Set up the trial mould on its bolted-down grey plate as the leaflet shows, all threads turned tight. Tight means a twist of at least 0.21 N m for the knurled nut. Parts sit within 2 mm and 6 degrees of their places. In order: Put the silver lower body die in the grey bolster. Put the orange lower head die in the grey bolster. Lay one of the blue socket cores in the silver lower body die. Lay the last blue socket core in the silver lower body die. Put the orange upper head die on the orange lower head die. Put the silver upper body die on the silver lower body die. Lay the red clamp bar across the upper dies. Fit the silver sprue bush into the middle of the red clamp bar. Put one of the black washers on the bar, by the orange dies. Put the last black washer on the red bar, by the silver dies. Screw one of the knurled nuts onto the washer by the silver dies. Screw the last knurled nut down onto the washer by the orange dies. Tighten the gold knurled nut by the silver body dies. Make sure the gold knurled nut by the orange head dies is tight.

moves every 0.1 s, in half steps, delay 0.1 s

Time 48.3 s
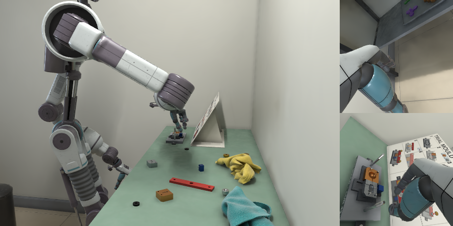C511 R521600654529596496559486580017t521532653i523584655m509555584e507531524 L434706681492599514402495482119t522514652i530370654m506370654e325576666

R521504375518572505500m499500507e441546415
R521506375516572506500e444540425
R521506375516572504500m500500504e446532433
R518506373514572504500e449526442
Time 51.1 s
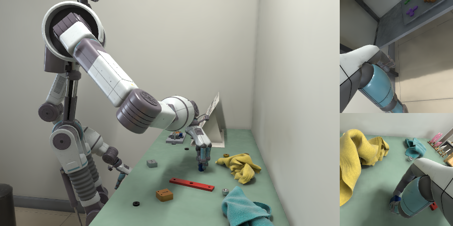C511 R537614549501600497533497406004t521540654i524575655m508554593e476541478 L434706681492599514402495482119t522514652i530370654m506370654e325576666

Rt501507497i502489496m500500497
Rt502514495i503483494m500499496
R500498500t502517495i503484494m500500496
R500484500m500500496
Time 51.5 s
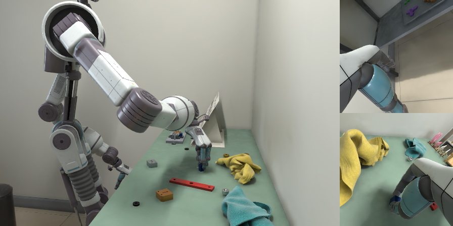C511 R537614549501600497533497406003t521540653i525572654m508554590e476540478 L434706681492599514402495482119t522514652i530370654m506370654e325576666

R499464502500494500500m500500496
R497436511502476501500m500500496
R493420525502456501500m500500496
R482436560501446502500e520464490
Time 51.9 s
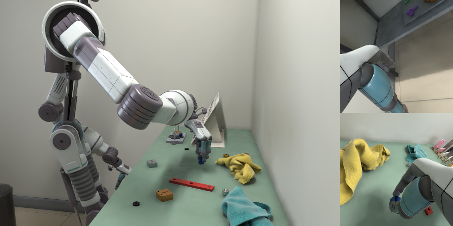C511 R537604551501600498545498411003t521540653i525572654m508554585e477537475 L434706681492599514402495482119t522514652i530370654m506370654e325576666

R471464597501444502500m500500496e529486519
R467478614501444502500e531502534
R468480616502444501500e532504538
R467482612502444501500m500501498e533502540
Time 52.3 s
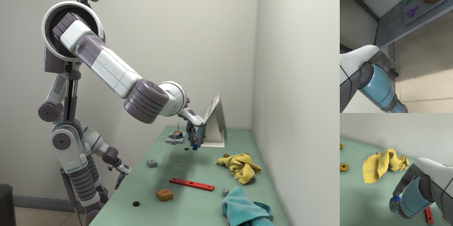C511 R531596572501600498578498437003t521540653i525572655m508554580e482533477 L434706681492599514402495482119t522514652i530370654m506370654e325576666

R467480612502444501500e532500545
R467480614502444501500e533498547
R467482614502444501500e533498548
R467484614502446501500e534498550
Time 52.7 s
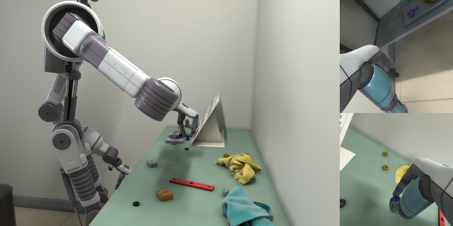C511 R523592596501600499597499475003t521540653i525572654m508555579e490533487 L434706681492599514402495482119t522514652i530370654m506370654e325576666

R467480614504446501500e534494552
R467480614504444501500e535490554
R467482614504444501500e534490557
R470480616504444501500e535488561
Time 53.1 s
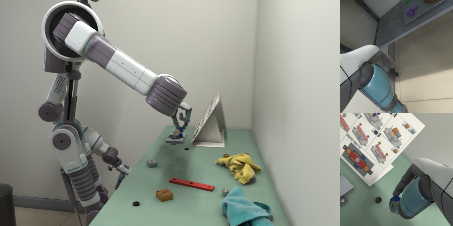C511 R516588622501600500599499517003t521540653i525572654m508555579e498532500 L434706681492599514402494482119t522514652i530370654m506370654e325576666

R470480616502444501500t503517495m500501500e534486565
R468482616502444501500e533482567
R468480616504444501500e531478570
R467482614504444501500e530476572
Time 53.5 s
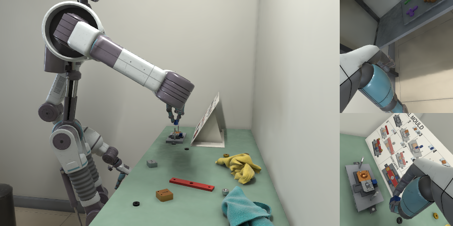C511 R509583647501600500583499556004t522540653i525572655m508556579e505528515 L434706681492599514402495482119t522514652i530370654m506370654e325576666

R468494610504442501500e528478571
R475530591504434501500e517482551
R484572565504430501500e509488531
R493594533504438501500e504494513
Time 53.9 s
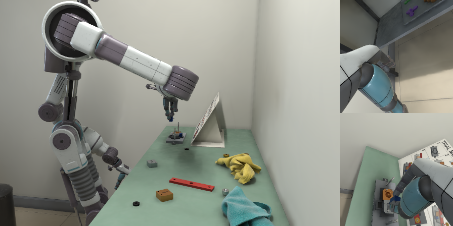C511 R502587668502600501547498588004t522540653i525572655m508556579e511523530 L434706681492599514402495482119t522514652i530370654m506370654e325576666

R500598508504450501500e502498506
R504576499504470501500
R504548499502486501500
R502524499
